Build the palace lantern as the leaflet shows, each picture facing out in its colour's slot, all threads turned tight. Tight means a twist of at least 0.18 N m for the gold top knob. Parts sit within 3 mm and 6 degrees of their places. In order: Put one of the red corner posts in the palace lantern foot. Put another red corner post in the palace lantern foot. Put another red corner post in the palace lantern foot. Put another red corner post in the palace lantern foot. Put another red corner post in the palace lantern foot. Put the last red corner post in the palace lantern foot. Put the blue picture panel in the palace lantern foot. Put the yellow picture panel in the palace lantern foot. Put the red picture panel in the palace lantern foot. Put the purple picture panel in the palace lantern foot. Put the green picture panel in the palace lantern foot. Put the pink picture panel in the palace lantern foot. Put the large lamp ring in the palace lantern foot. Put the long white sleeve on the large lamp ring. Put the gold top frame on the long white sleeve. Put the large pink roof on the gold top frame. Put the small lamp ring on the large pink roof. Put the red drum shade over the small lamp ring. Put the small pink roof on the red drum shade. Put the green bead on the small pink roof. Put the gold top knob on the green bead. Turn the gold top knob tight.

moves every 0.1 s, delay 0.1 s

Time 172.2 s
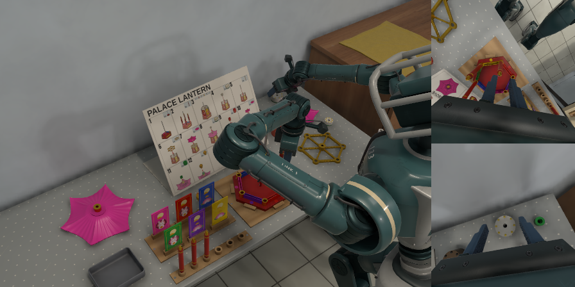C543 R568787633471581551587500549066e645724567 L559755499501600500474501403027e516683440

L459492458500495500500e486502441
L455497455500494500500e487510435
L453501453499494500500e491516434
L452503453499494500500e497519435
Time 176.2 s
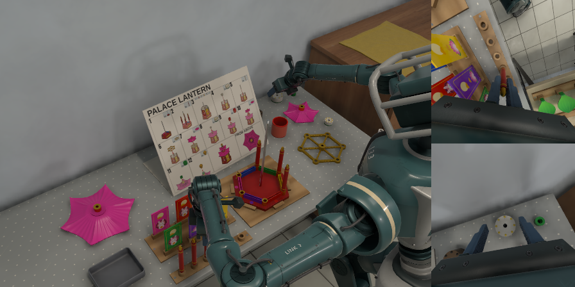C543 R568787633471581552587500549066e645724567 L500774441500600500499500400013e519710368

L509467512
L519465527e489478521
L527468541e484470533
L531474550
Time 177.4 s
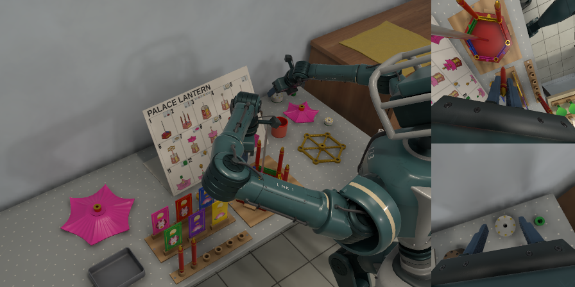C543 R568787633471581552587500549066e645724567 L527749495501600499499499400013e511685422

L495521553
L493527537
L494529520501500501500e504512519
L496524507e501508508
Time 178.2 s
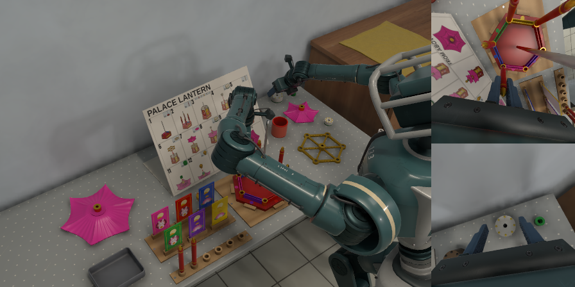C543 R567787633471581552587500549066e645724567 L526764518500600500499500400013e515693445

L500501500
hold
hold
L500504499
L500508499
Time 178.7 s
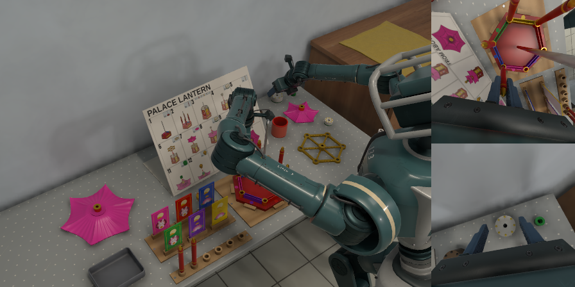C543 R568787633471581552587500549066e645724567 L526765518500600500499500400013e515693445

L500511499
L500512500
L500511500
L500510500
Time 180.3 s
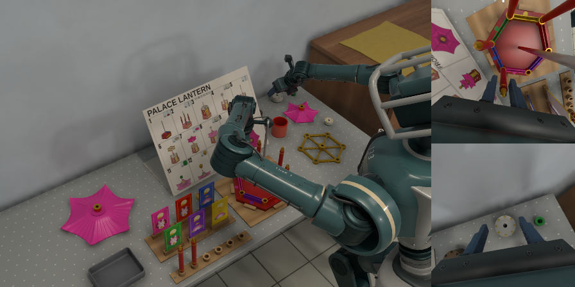C543 R568787633471581552587500549066e645724567 L526772518500600500499500400026e514697446

L500474500
L500468499500500500503
L498465494500500500500e501482490
L494466486e499481483
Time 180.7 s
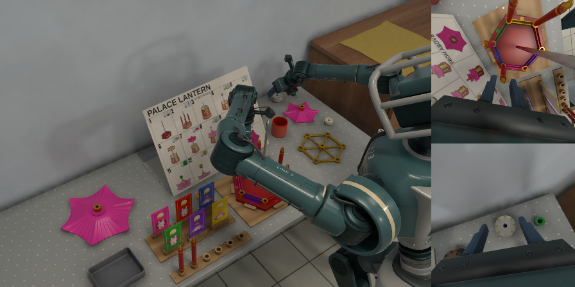C543 R568787633471581552587500549066e645724567 L526760518500600501499501400029e514693444

L487471470e493485467
L480478454e488491452
L476488443e487497442
L474496439e490503438
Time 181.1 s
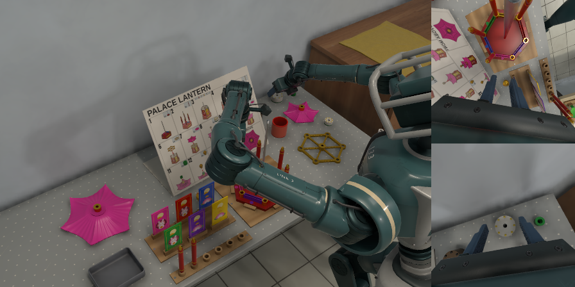C543 R567787633471581551587500549066e645724567 L519749503500600501499501400029e512686431

L474503438e494508437
L475506437
L476508436
L475510437
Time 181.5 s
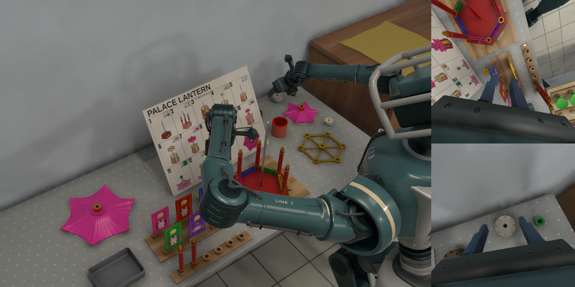C543 R568787633471581552587500549066e645724567 L508750477500600501499501400029e509689404

L475509437
L476508438
L477507440
L478506445
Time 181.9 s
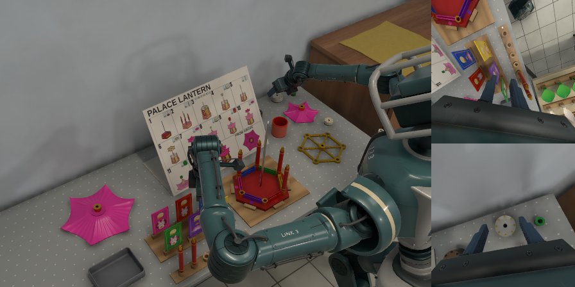C543 R568787633471581552587500549066e645724567 L498753451500600501499501400029e513700379

L482509457
L487512470
L493514484
L497513494
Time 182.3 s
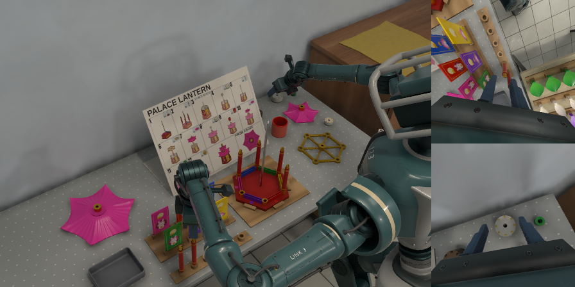C543 R568787633471581552587500549066e645724567 L491757435500600501499501400029e520709366

L499510499
L500506500
hold
hold
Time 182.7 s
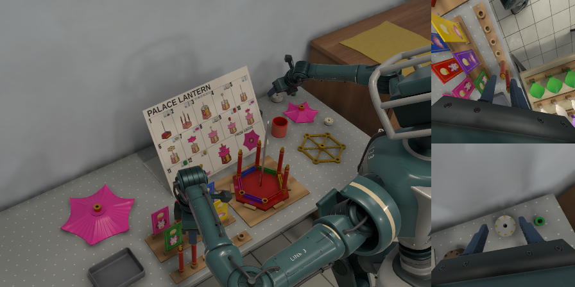C543 R568787633471581552587500549066e645724567 L491761434500600500499500400029e521710365

hold
L500507501
L500515501
L500524500
L500528500
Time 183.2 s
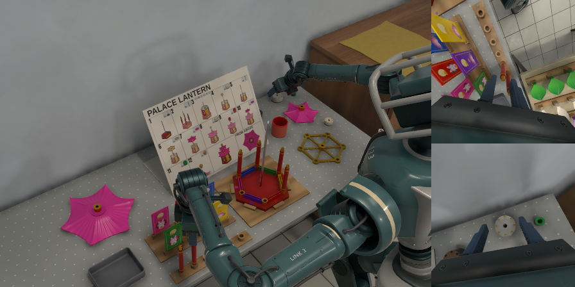C543 R568787633471581552587500549066e645724567 L491764434500600500499500400029e521711365

L500526500
L500519501
L500510501500500500500
L500503500
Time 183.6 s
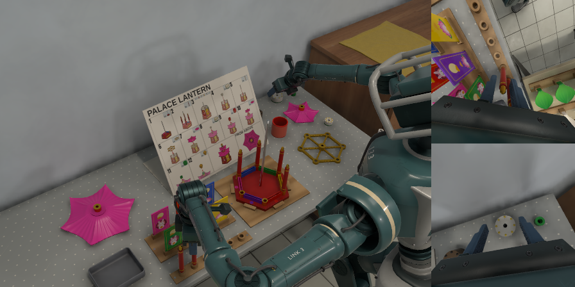C543 R568787633471581552587500549066e645724567 L491774435500600500499500400029e521712365

hold
L500500500500500500471
L500500500
hold
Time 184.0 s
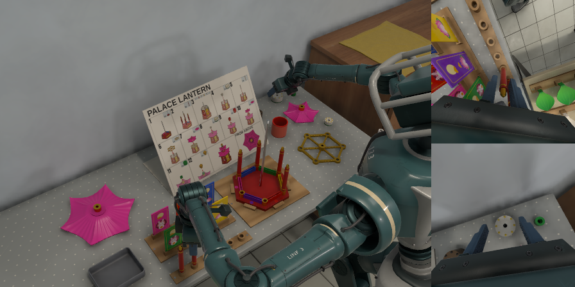C543 R568787633471581552587500549066e645724567 L491775435500600500499500400021e520712365

hold
hold
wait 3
L500492500
L501484501
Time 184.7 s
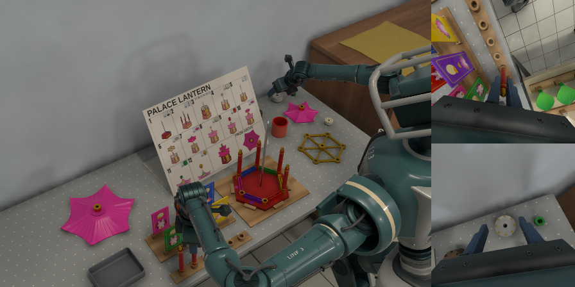C543 R568787633471581552587500549066e645724567 L491775435500600500499500400013e520712365

L505476505
L511473512
L523475525
L534481538e485481525
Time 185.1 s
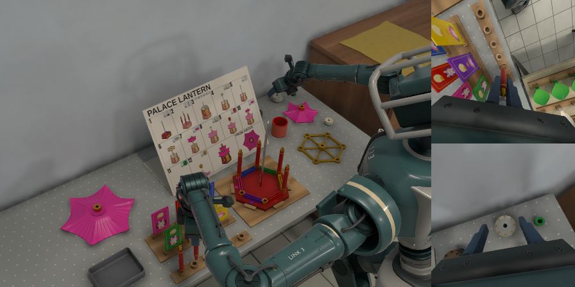C543 R568787633471581552587500549066e645724567 L493766437500600500499500400013e520710366

L542488546e482474533
L544492549
L546495550
L547497550
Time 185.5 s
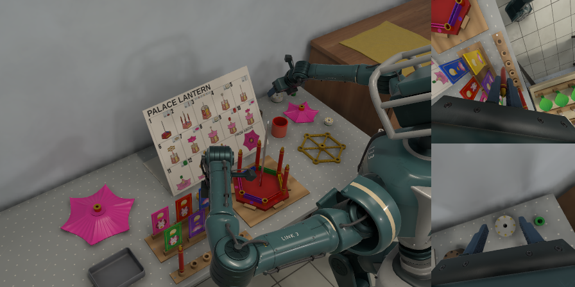C543 R568787633471581552587500549066e645724567 L510760455499600500499500400013e513701379

L548498550
L548499550e493479563
L545500547e499481563
L542502543e503486558
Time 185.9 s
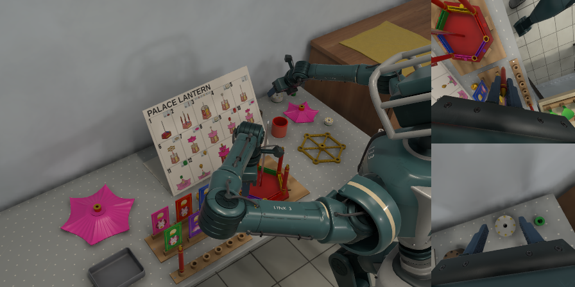C543 R568787633471581552587500549066e645724567 L530759475500600500499500400013e508692404

L534506534
L524509525
L512511514
L504512505
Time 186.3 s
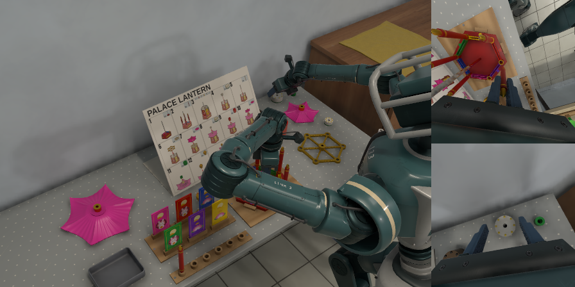C543 R568787633471581552587500549066e645724567 L544761489500600500499500400013e510689424

L500510500
L499506499
L499503500
hold
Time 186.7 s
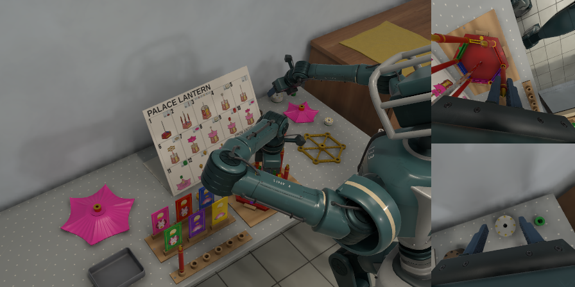C543 R567787633471581552587500549066e645724567 L545765490501600500499500400013e509691426

hold
hold
L500504500
L501508500
L501511499
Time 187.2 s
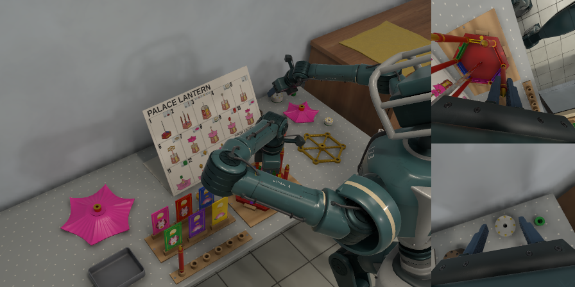C543 R568787633471581552587500549066e645724567 L545766490501600500499500400013e509691427

L500511500
L500511500
L500509500
L500506500
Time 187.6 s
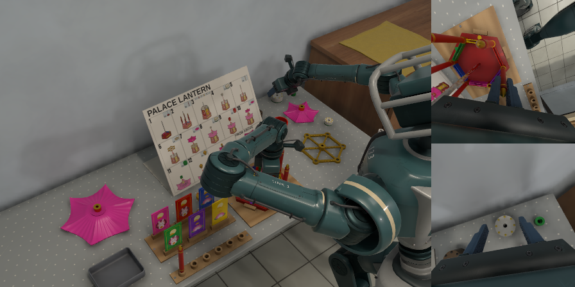C543 R568787633471581552587500549066e645724567 L545770490501600500499500400013e509693428

L500502500
hold
hold
L500500500500500500513
hold
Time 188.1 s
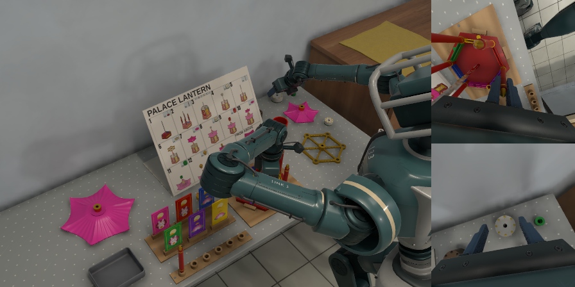C543 R568787633471581552587500549066e645724567 L545772490501600500499500400013e509694428

hold
hold
hold
hold
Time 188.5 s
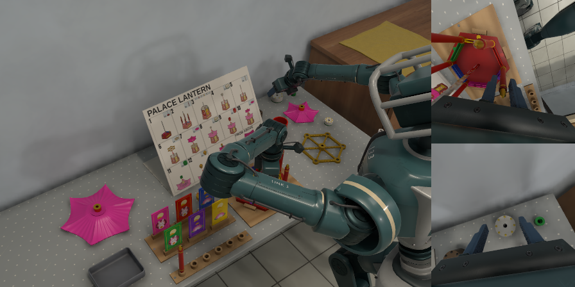C543 R568787633471581552587500549066e645724567 L545772490501600500499500400026e509694428

hold
hold
L500493500
L500484500e503489498
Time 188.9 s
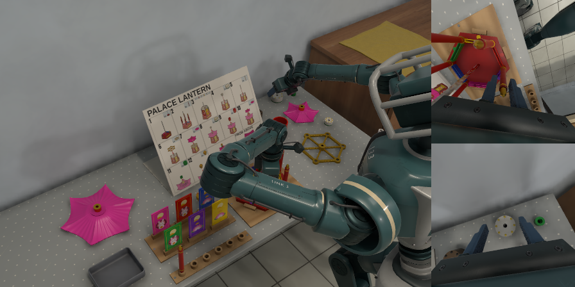C543 R568787633471581552587500549066e645724567 L545772490501600500499500400026e509694428

L500475500
L500469499499500500503
L496467496
L491468490500501500500
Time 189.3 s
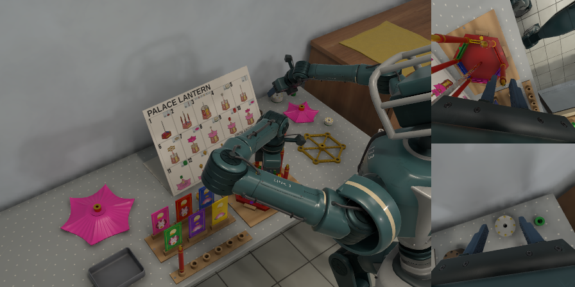C543 R568787633471581552587500549066e645724567 L545763490501600500499500400029e510689426

L479474477500503500500
L467481464500504500500
L459489456500504500500e499510440
L455495454500505500500e503515439
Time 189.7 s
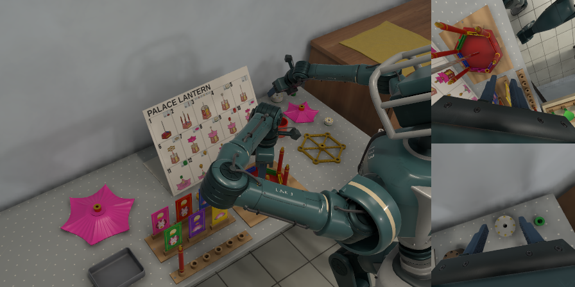C543 R568787633471581551587500549066e645724567 L537751481500600500495500400029e509688411

L453500453499506500500e506520441
L452503452499507500500
L452504452499507500500
L451505453499507501500
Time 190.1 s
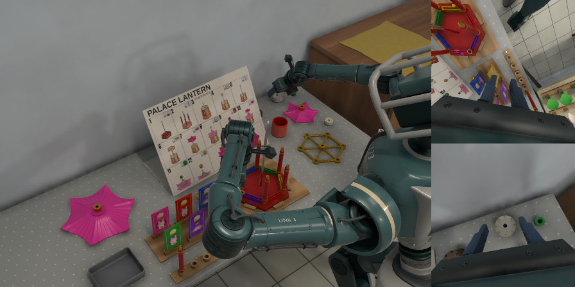C543 R567787633471581552587500549066e645724567 L517750462501600500487501401029e511696387

L451506454499506501500
L451507453499506501500
L455507456499505501500
L458508459499504501500
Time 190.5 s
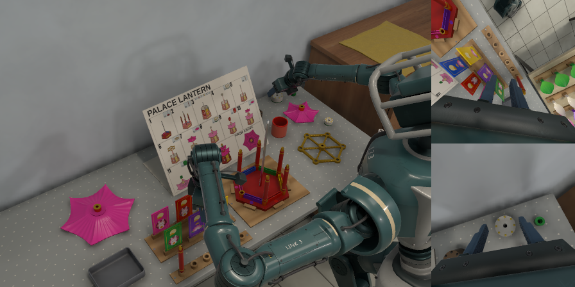C543 R568787633471581552587500549066e645724567 L497752443501600500478500402029e517706370

L467510469500503500500
L478513479500502500500
L488514489
L496512496
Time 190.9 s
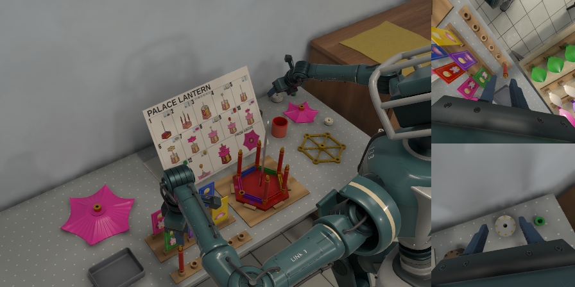C543 R568787633471581552587500549066e645724567 L484756429501600500474501404029e521710365

L499509500
L500506501
hold
hold
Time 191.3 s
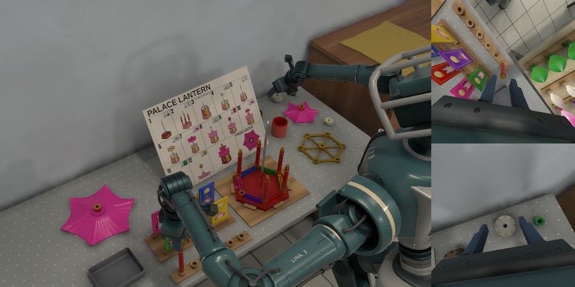C543 R568787633471581552587500549066e645724567 L482760428500600500473500404029e521711364

hold
L500507500
L500515500
L500524500500500501500
L500528500
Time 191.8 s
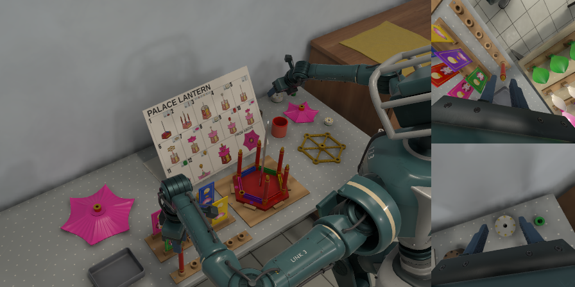C543 R568787633471581552587500549066e645724567 L483763428500600500473500404029e522711364

L500526500
L500519500
L500510500
hold
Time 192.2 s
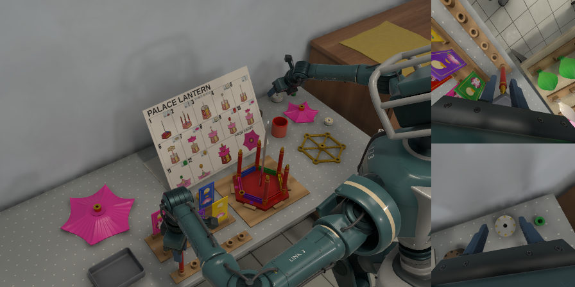C543 R567787633471581552587500549066e645724567 L483774428499600500473500404029e522712364

hold
L500500500500501500471
hold
hold
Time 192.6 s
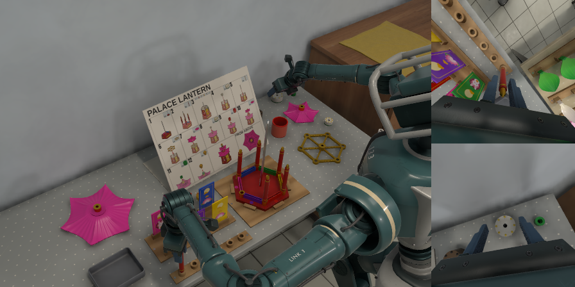C543 R568787633471581552587500549066e645724567 L483775428499600500473500404019e522712364

hold
hold
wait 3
L500493500
L500485501
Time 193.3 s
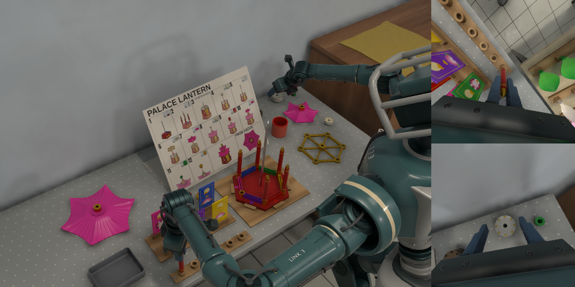C543 R568787633471581552587500549066e645724567 L483775428499600500473500404012e522712364

L503478504
L509476509
L520479520
Re501500500 L531484531e491488513
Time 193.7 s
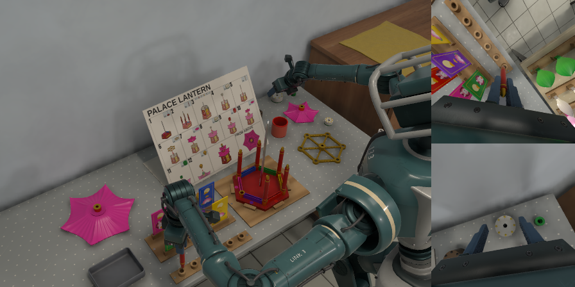C543 R568787633471581552587500549066e645724567 L484767430499600500473500404012e521712364

L539489540
L541491546
L542494549
L541494551
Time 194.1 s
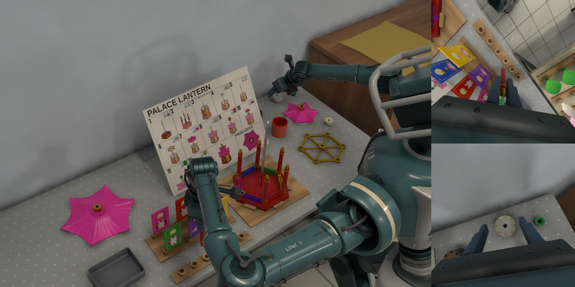C543 R568787633471581552587500549066e645724567 L499761446499600500473499404012e516706372

L539493552e483476550
L537494555e486475557
L533495557e490478562
L529498558e494485563
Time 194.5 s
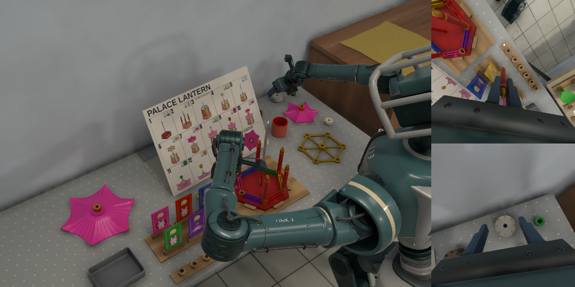C543 R568787633471581552587500549066e645724567 L516758467499600499472499404012e509696393

L523500558e499488563
L517505553
L509509542
L504514529
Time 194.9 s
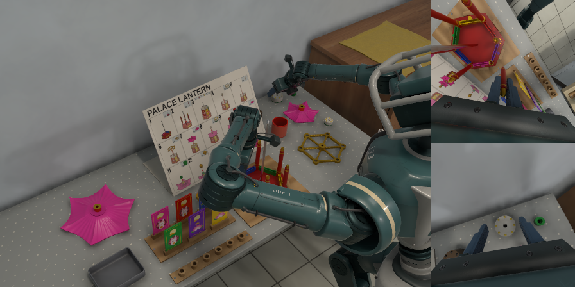C543 R568787633471581552587500549066e645724567 L526759491500600499472499404012e508691419

L500514515
L500512506
L499508501500499500500
L499505500
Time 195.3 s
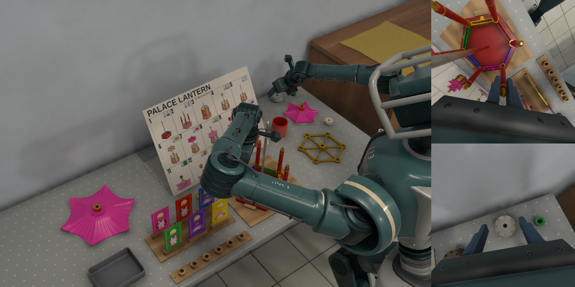C543 R568787633471581552587500549066e645724567 L527764498500600500473500404012e509693427

L499503500
hold
hold
hold
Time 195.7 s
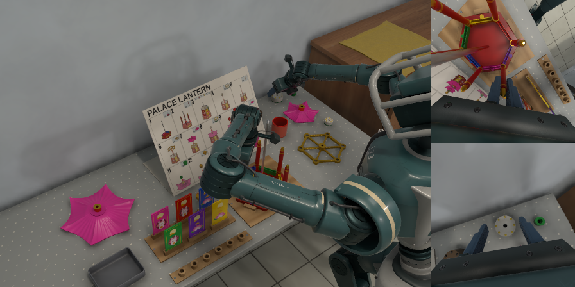C543 R568787633471581552587500549066e645724567 L527766498500600500473500404012e509694427

L501504500
L501508500
L501510500
L500510500
L500510500
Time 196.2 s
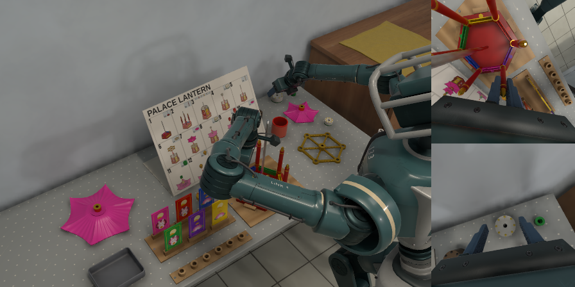C543 R568787633471581552587500549066e645724567 L527768498500600500473500404012e508695428

L500510500
hold
L500502500
hold
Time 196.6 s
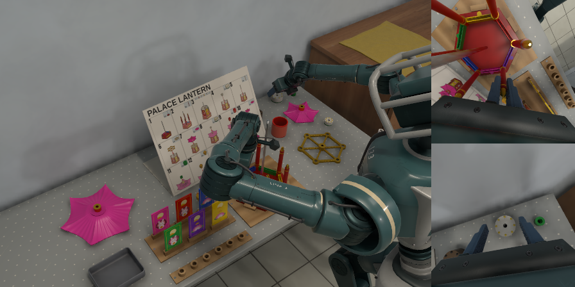C543 R568787633471581552587500549066e645724567 L527772498500600500473500404012e508697428

hold
L500500500500500500513
hold
hold
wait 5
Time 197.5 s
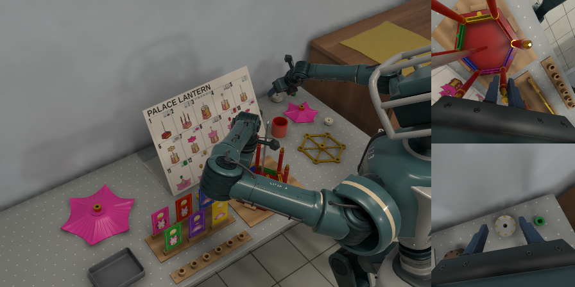C543 R568787633471581552587500549066e645724567 L528772498500600500473500404023e508697428

hold
hold
L500494500
L500486500e502491499
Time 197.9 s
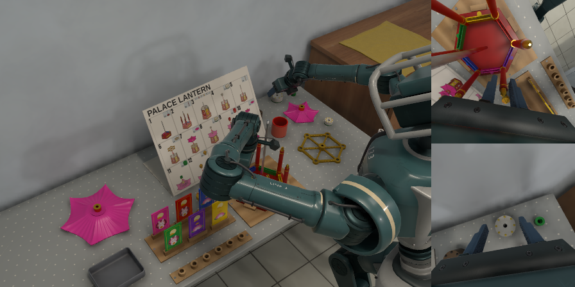C543 R568787633471581552587500549066e645724567 L527772498500600500473500404025e508697428

L500476500e503486497
L500471500500500500496
L497468499500497500500
L492469497500491500500
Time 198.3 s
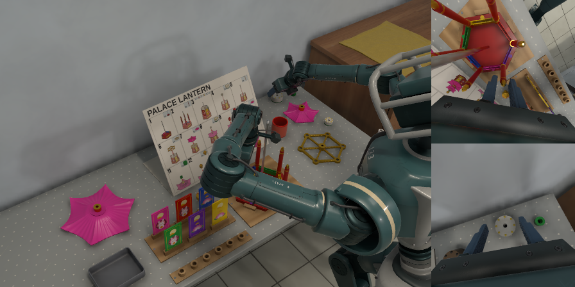C543 R568787633471581552587500549066e645724567 L527763498500600500473500404021e509692427

L479474492500481500500
L468483488500472500500
L461495485500466500500e498498480
L460506484500464500500e498501482
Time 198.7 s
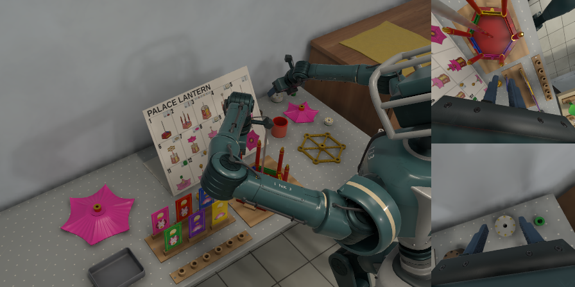C543 R568787633471581552587500549066e645724567 L519752496500600500498500400021e509689421

L462515484500465500500
L467521485500469500500
L475522488500477500500
L483521491500485501500
